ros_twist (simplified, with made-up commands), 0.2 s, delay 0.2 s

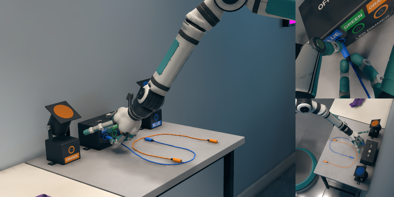R 819 68 908, 72 -24 -65, -61 21 -76, 24, tips 0 -20 146, 112 -36 130, 12 16 146, -12 16 147, -112 -36 130. Base. Camera 79 1408 1399, 40 -89 -23, -92 -40 -3

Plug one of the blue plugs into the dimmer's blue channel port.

twist: {linear: {x: 0.000, y: 0.000, z: 0.000}, angular: {x: 0.00, y: 0.00, z: 0.00}}
gripper: {position: 0.026}
thumb: {thumb_x: 0.000, thumb_y: 0.000, thumb_z: 0.000}
index: {index_x: 0.000, index_y: 0.000, index_z: 0.000}
middle: {middle_x: 0.000, middle_y: 0.000, middle_z: 0.000}
ring: {ring_x: 0.001, ring_y: -0.005, ring_z: -0.002}
little: {little_x: 0.000, little_y: 0.000, little_z: 0.000}
cmd_vel: {linear: {x: -0.002, y: 0.000}, angular: {z: 0.00}}
